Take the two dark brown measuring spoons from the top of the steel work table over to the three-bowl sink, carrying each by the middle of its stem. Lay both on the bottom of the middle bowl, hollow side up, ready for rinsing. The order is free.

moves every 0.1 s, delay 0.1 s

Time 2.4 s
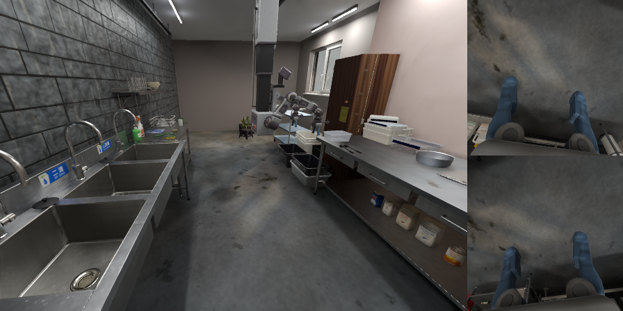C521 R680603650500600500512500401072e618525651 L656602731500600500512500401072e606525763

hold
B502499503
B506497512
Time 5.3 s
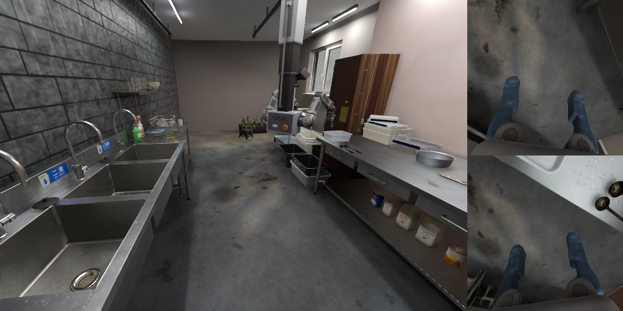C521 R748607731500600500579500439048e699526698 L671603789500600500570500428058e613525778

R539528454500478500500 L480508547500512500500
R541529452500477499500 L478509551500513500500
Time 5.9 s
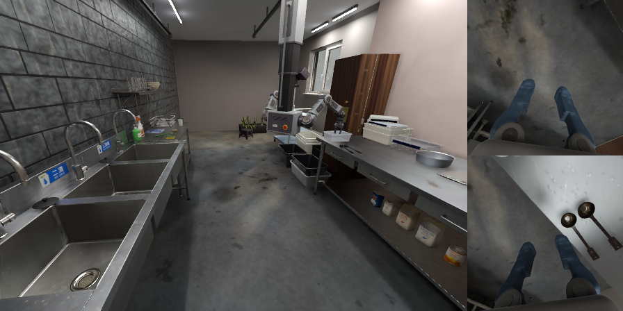C521 R766620710499600501596501471028e712534695 L661608812500600500553500415028e610527784

R542531450499476499500 L477509553500514500500
R542531450499476499500 L476510553501514500500
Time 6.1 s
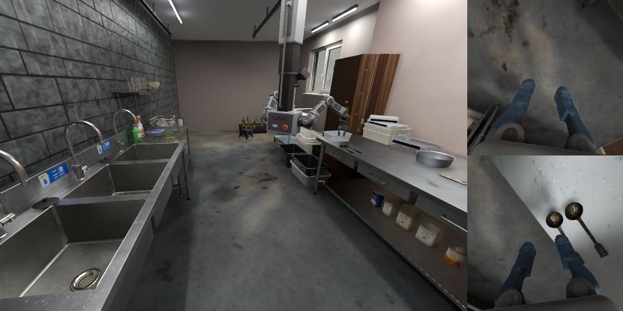C521 R771624704499600501598501480028e715536694 L659609818500600500548500412028e610528785

R542531450499476499500 L477509553501514500500
R541530452500476499500 L478509550501514500500
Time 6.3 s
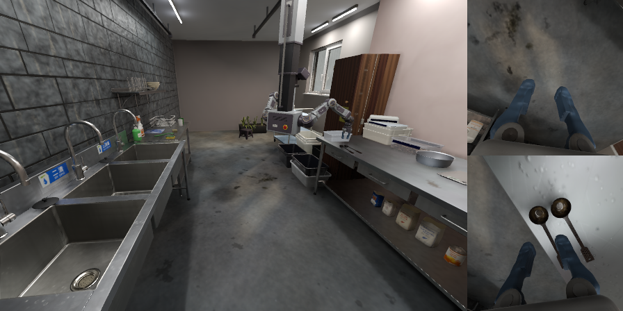C521 R777629696499600500600501493028e720542691 L655610826500600499541499409028e610529788

R538528454500478499500 L480508545501512501500
R532523461500482499500 L484507537501510500500
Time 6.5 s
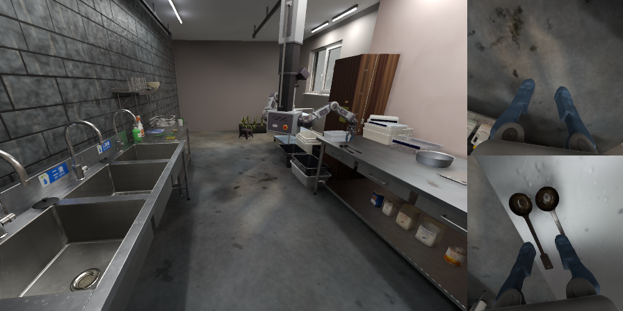C521 R785634687499600500600501509028e727551686 L651612835500600500533499406028e610533792

R524517470500486499500 L488505527501507500500
R516511481 L493503517
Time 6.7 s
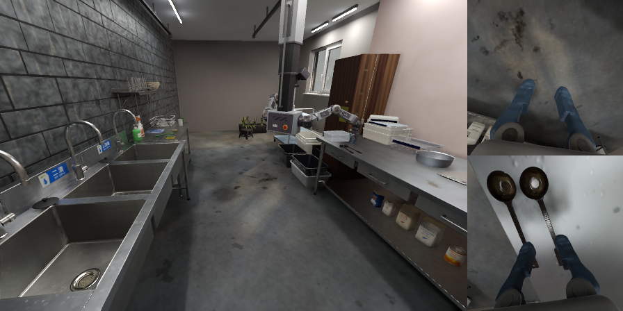C521 R788637683499600500599501516028e729555684 L649613839500600500529500404028e610534793

hold
hold
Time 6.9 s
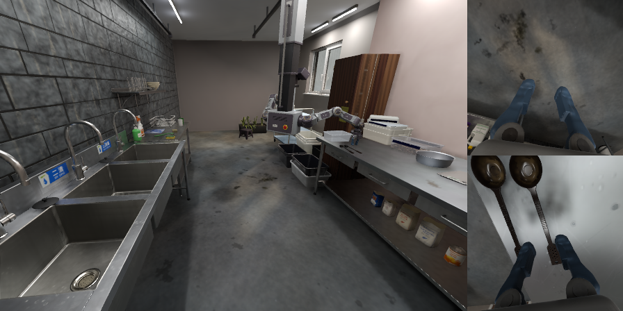C521 R790638680499600500598501521028e731559681 L648613842500600500527500404028e611535794

hold
hold
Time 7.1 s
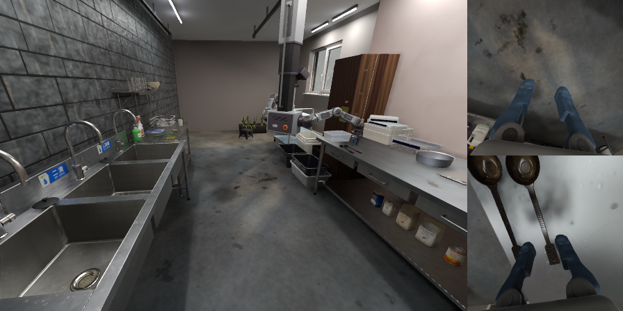C521 R791639679500600500598500521028e731560680 L648613843500600500527500404028e611535794

hold
R499507504
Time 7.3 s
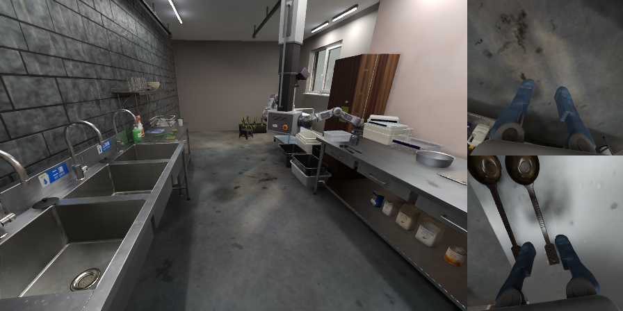C521 R791639679500600500598500521028e731560680 L648613843500600500527500404028e611535794

R498515508
R496525513
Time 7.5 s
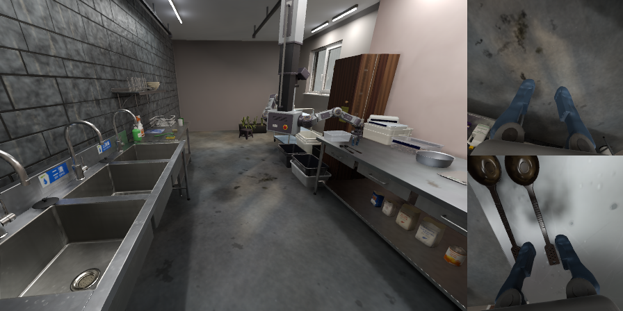C521 R791640680500600500598500521028e731560681 L648613842500600500527500404028e611535794

R495531515500499500500 L499500500
R496530513
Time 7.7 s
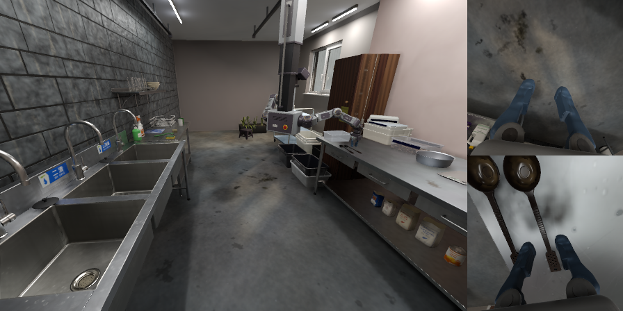C521 R790645682500600500598500521028e732563682 L648613843500600500527500404028e611535794

R497525508500499500479
R499516504
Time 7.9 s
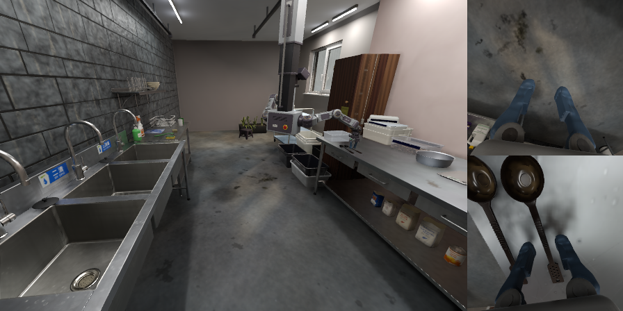C521 R790648684500600500598500522028e732565683 L648613843500600500527500404028e611535794

R500509501
hold
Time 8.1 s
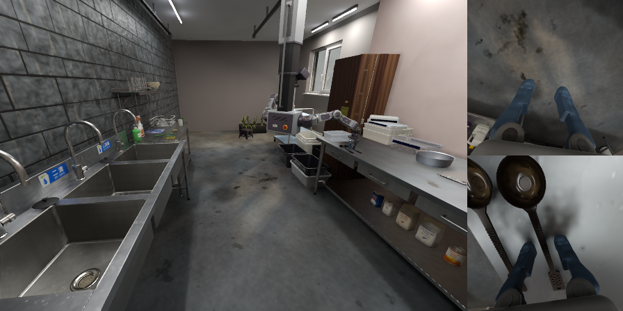C521 R790651684500600500598500522019e733567684 L648613842500600500527500404028e611535794

R500502500
hold
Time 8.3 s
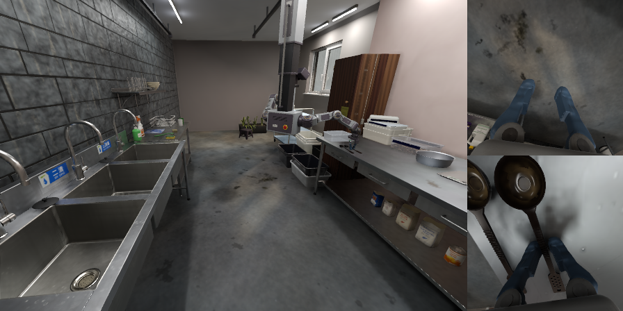C521 R790652684500600500598500522007e733567684 L648613842500600500527500404028e611535794

R500501500500500500497
hold
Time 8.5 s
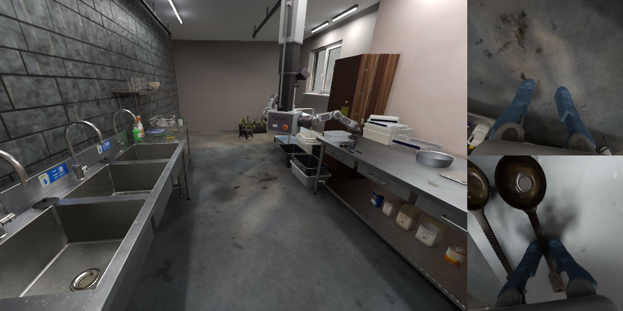C521 R790652684500600500598500522007e733567684 L648613842500600500527500404028e611535794

hold
hold
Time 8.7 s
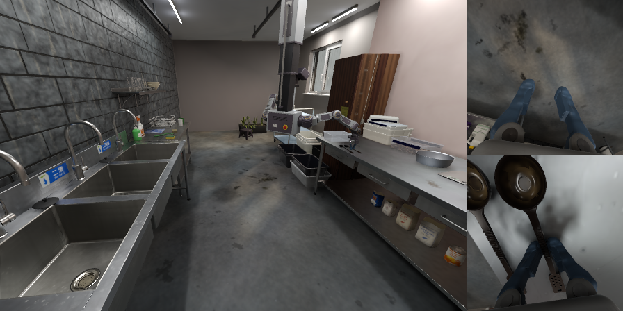C521 R790652684500600500598500522007e733567684 L648613842500600500527500404028e611535794

hold
R500495500
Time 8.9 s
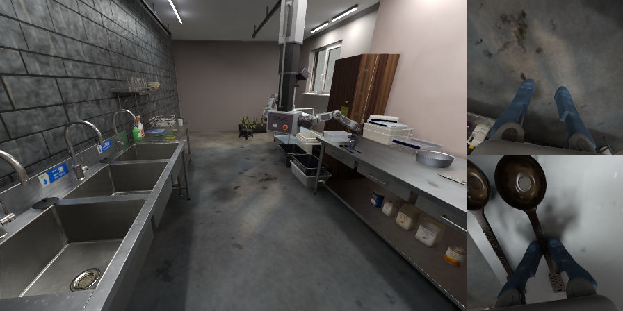C521 R790652684500600500598500522007e733567684 L648613842500600500527500404028e611535794

R499487499499501500500
R499473499
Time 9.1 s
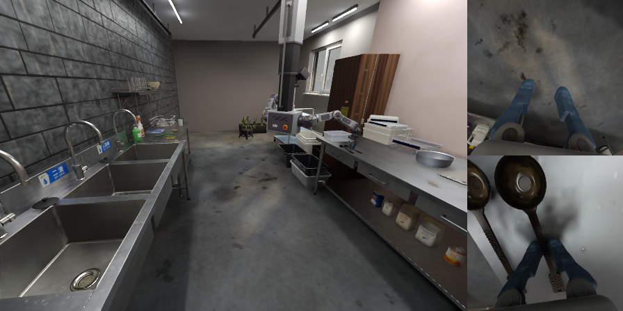C521 R790651684500600500598500522007e733567684 L648613842500600500527500404028e611535794

R500461500
R500453500
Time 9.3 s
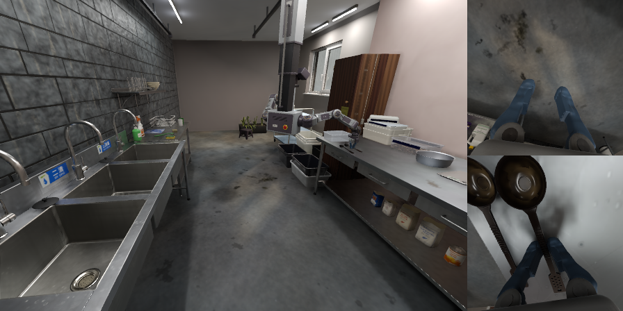C521 R789645684500600499598500521007e732563684 L648613842500600500527500404028e611535794

R500451500500500500500
R500457500
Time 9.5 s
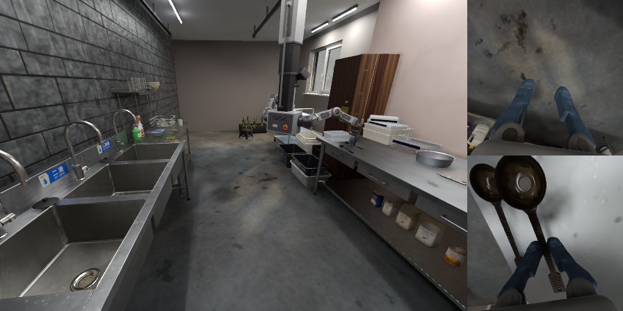C521 R790640684500600499598500521007e731560684 L648613842500600500527500404028e611535794

R500467500
R500480500
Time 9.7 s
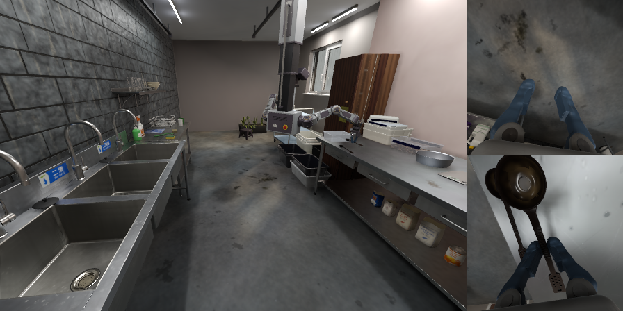C521 R790632684501600500598500521007e729554684 L648613842500600500527500404028e611535794

hold
hold
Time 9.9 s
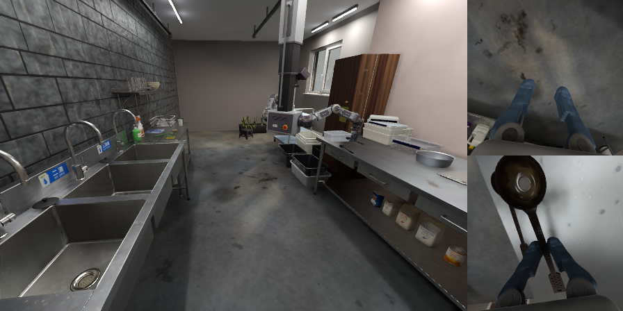C521 R790629684500600500598500521007e728553683 L648613842500600500527500404028e611535794

hold
hold
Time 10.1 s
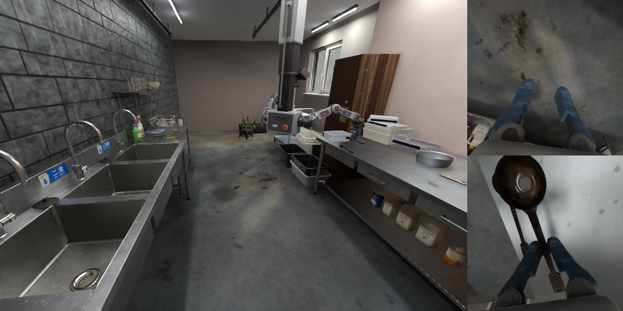C521 R789629684500600499598500521007e728553683 L648613842500600500527500404028e611535794

hold
B500500496
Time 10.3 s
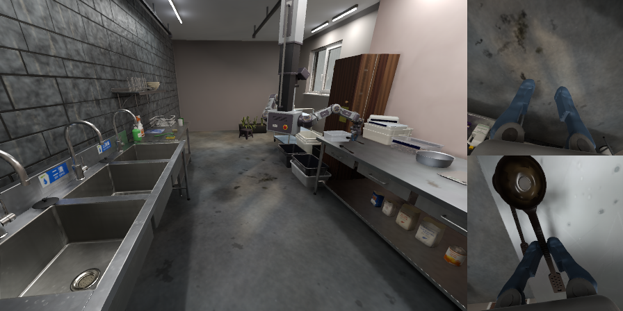C521 R789629684500600499598500521007e728553683 L648613842500600500527500404028e611535794

B500500490
B500500483
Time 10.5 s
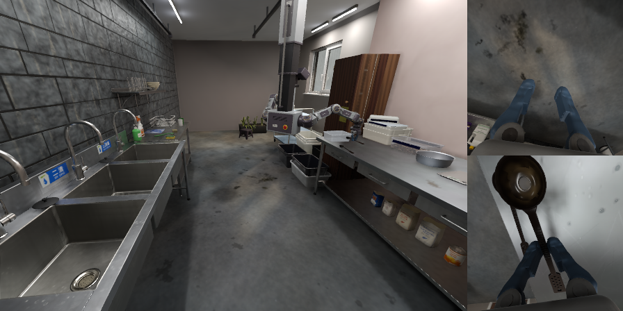C521 R789629682500600499598500520007e728553682 L650613842500600500526500403028e612535795

B500500476
B500500469
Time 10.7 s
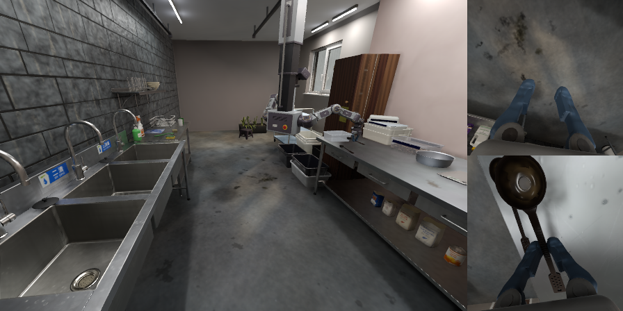C521 R788629677500600499599500517007e727553679 L654613841500600500523500403028e614535795

B500500462
B500500456
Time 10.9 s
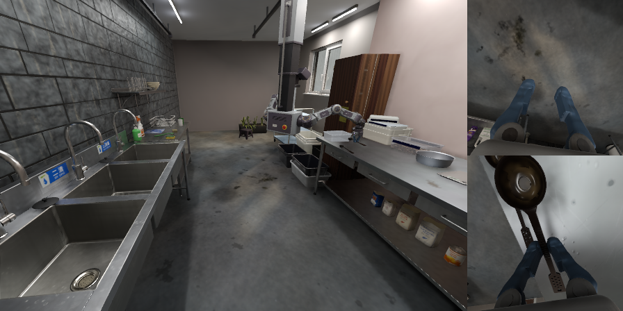C521 R787629668500600499599500512007e726553673 L661613839500600500518500402028e619535795

B500499449
B500499443
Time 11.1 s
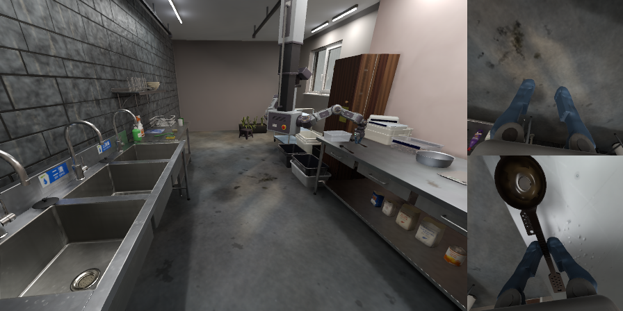C521 R783629657500600500600500505007e723553666 L670613836500600500511500401028e625535795

B500499438
B500500433
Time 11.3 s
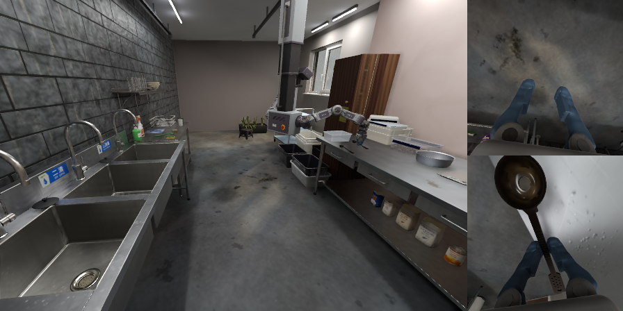C521 R780629646500600499600500498007e721553662 L679613833500600500504500400028e629535795

B500500428
B500500424
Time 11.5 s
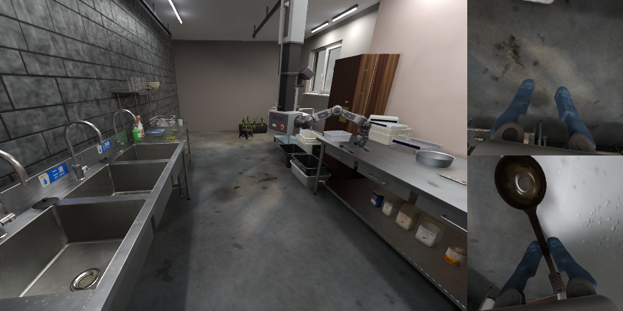C521 R771629627500600500599500486007e714553648 L694613825500600500492500400028e642535793

B500499420
B500499417
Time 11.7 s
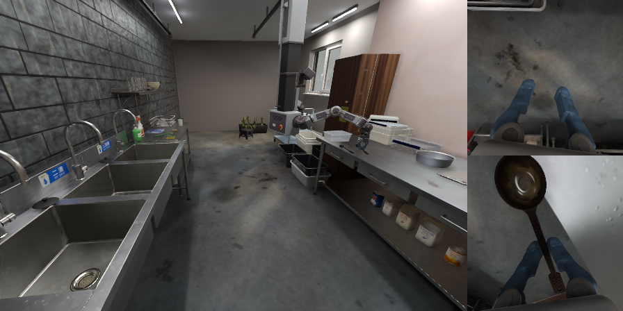C521 R761629611500600500597500475007e706553637 L707613816500600500481500402028e652535790

B500500415
B500500413
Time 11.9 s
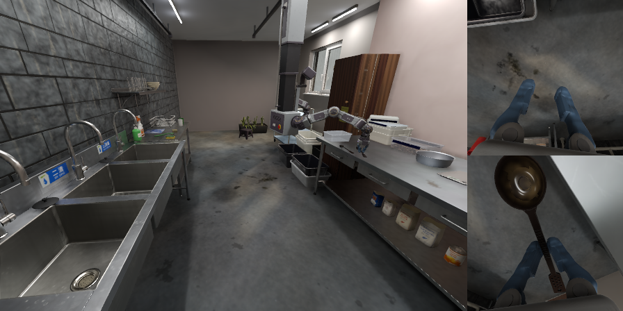C521 R749629594500600500593500463007e697553628 L719613804500600500469500405028e661535785

B500500411
B500499410
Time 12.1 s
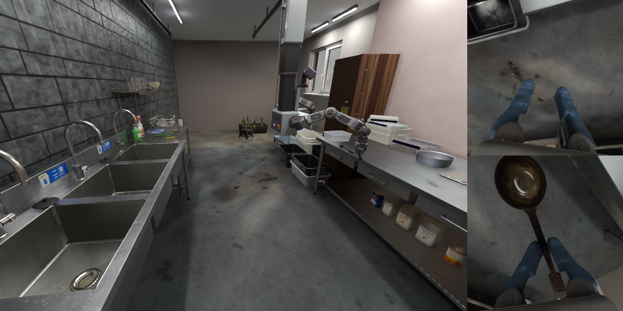C521 R733629579500600500588500452007e687553619 L731613791500600500457500410028e671535780

L500500499 B500499410
B500499411
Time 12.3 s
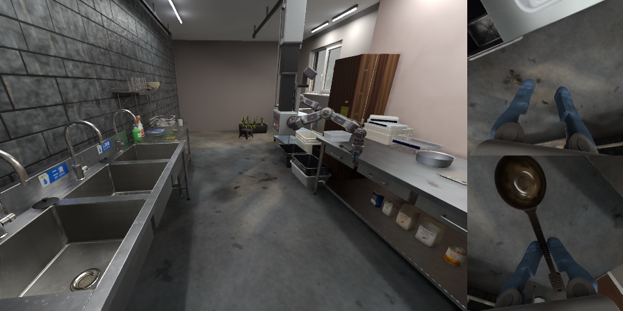C521 R716629565500600500581500441007e675553611 L741613776500600500446500416028e680535772

B500499412
B500500414
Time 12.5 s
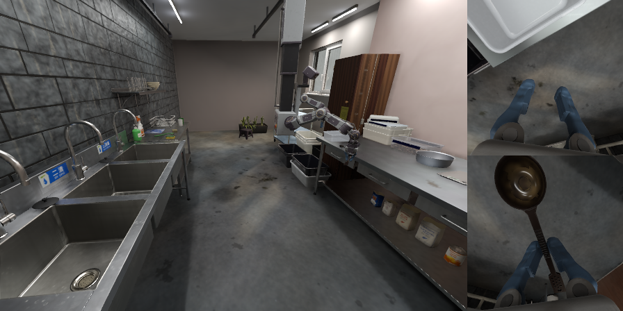C521 R697629554500600500572500431007e662553605 L749613760500600500436500423028e688535764

B500500416
B500500418
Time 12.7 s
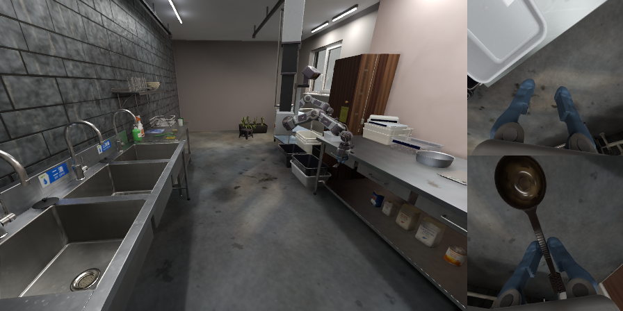C521 R683629548500600500566500425007e656553602 L753613748500600500429500430028e691535760

B500499421
B500499425
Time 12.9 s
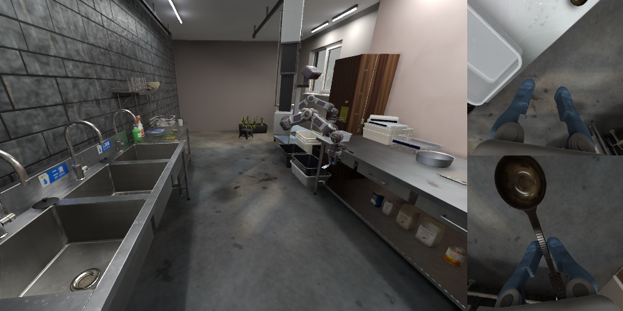C521 R659629541500600500554500416007e637553598 L758613729500600500419500441028e700535747

B500499430
B500500435
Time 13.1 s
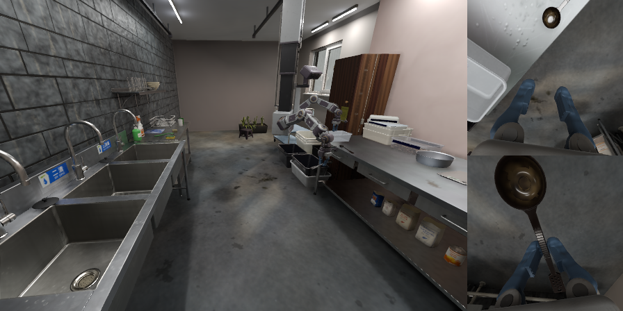C521 R642629538500600500545500411007e626553597 L759613714500600500414500449028e703535739

B500500440
B500500446
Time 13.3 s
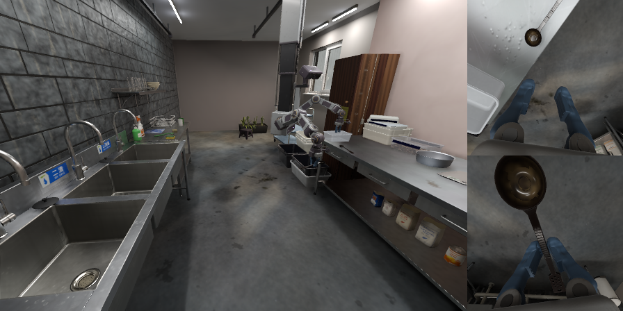C521 R627629537500600500537500407007e616553597 L760613702500600500410500457028e706535731

B500499452
B500499458
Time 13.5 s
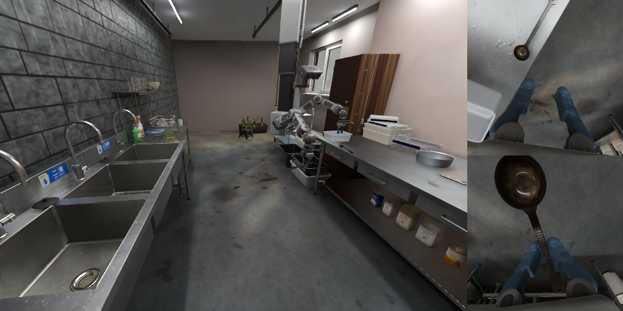C521 R615629537500600500531500405007e608553597 L759613692500600500407500464028e707535725

B500500464
B500500471
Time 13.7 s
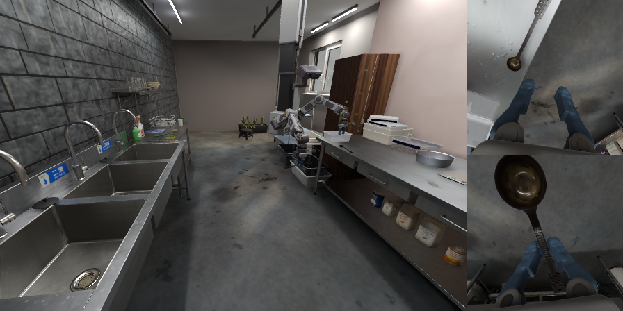C521 R608629537500600500527500404007e605553598 L758613686500600500405500468028e708535722

B500500478
B500500486
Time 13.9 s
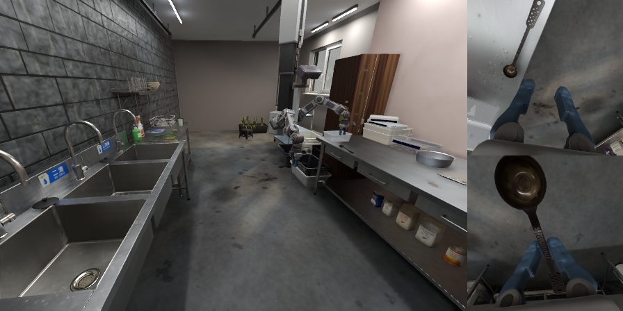C521 R600629538500600500522500402007e599553599 L757613680500600500404500472028e709535717

B500500493
hold
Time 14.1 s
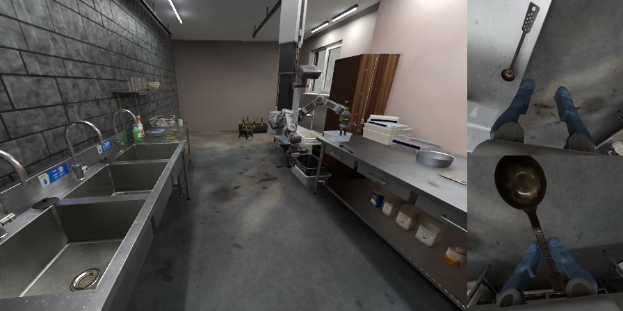C521 R598629538500600500521500402007e598553599 L757613679500600500404500473028e709535716

hold
hold
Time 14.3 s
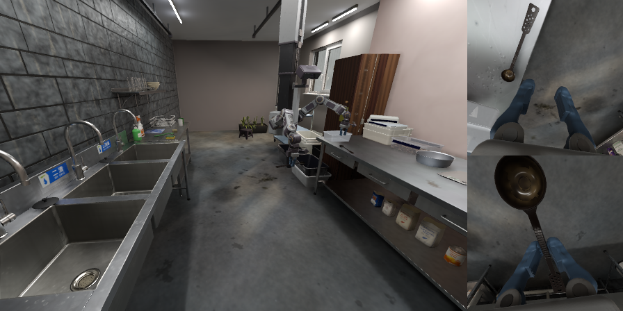C521 R598629538500600500521500402007e597553599 L757613679500600500404500473028e709535716

hold
L505507503500502500500
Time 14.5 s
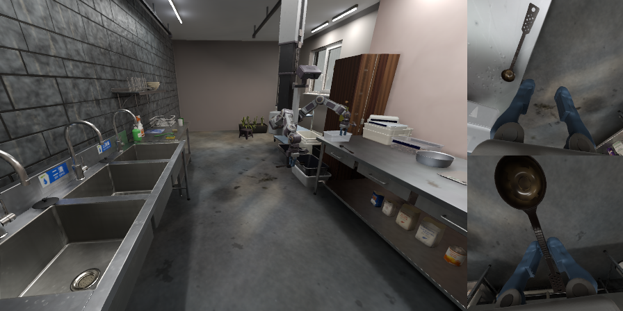C521 R598629538499600500521500402007e598553599 L757613679500600500404500473028e709535716

L511516507500504500500
L522531513500507500500
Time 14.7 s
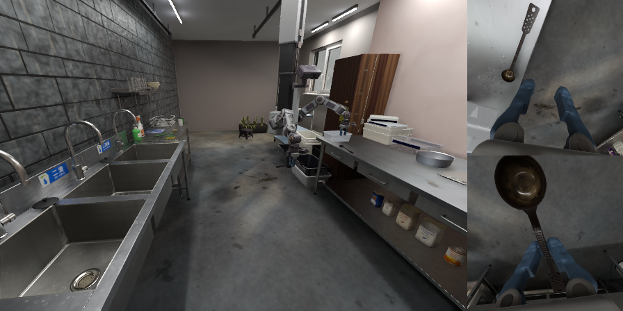C521 R598629538499600500521500402007e598553599 L758615679500600500403500475028e710536716

L530543518500510500500
L536552523500512500500
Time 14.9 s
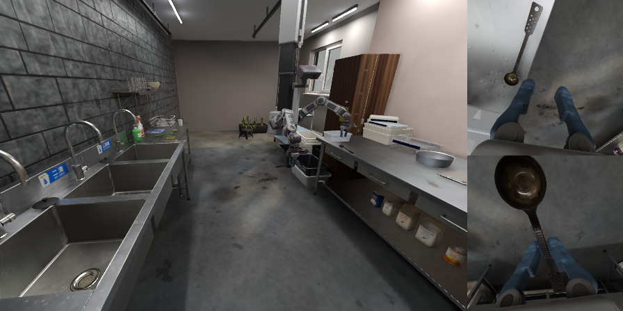C521 R598629538499600500521500402007e598553599 L761619681500600500403500478028e711537716

L538554524500513500500
L533548521500511500500
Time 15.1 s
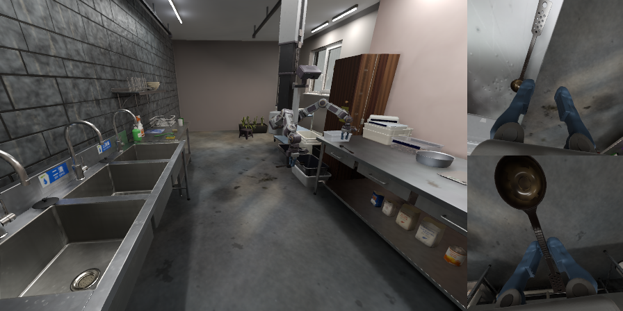C521 R598629538499600500521500402007e598553599 L768629685500600500401500486028e718546715

L526538517500509499500
L516524511500506499500
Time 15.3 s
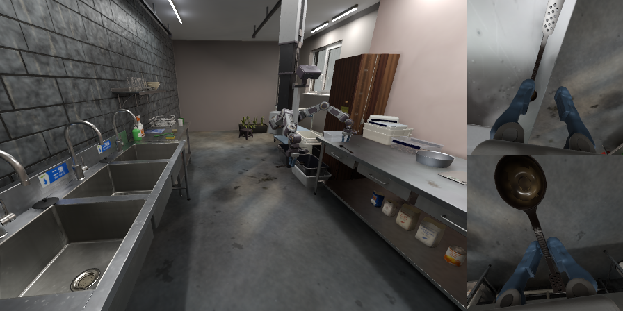C521 R598629538499600500521500402007e598553599 L772635688499600500400499491028e721552715

hold
hold
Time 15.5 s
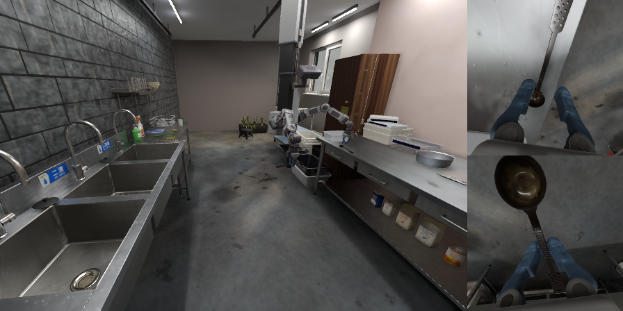C521 R598629538499600500521500402007e598553599 L774638689500600500400500493028e722554715

hold
hold
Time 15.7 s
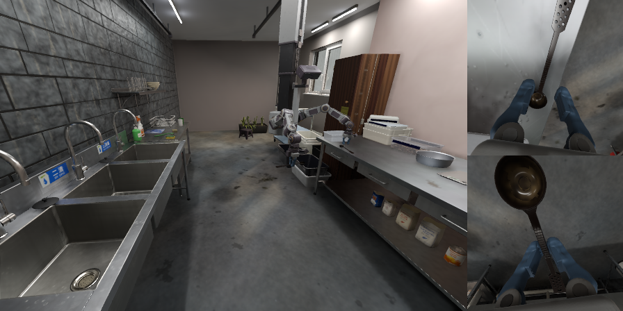C521 R598629538499600500521500402007e598553599 L774638689500600500400500494028e722555715

hold
L500508496
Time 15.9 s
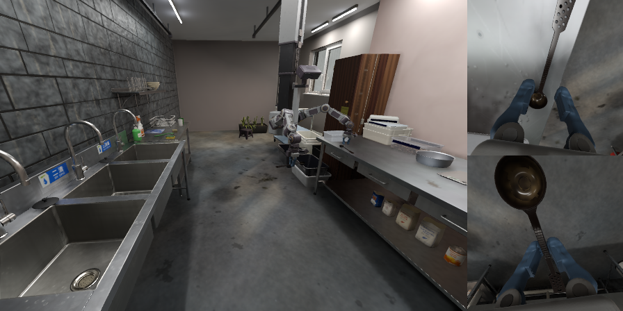C521 R598629538499600500521500402007e598553599 L774638689500600500400500494028e722555715

L501516491
L501526486
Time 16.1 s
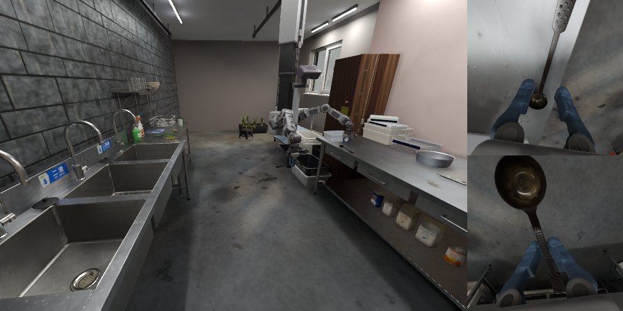C521 R598629538499600500521500402007e598553599 L775640688500600500400500494028e723556714

L501531484
L501530487
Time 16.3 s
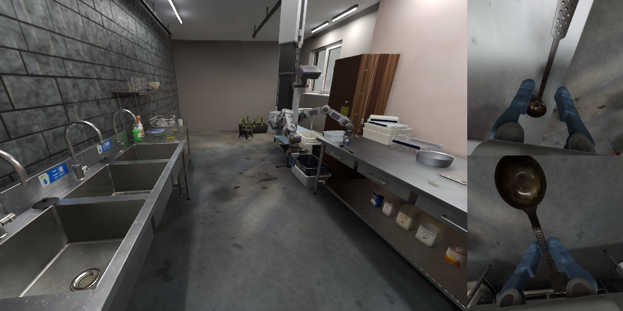C521 R598629538499600500521500402007e598553599 L775643687500600500400500494028e723558713

L500526492500501500478
L500517496
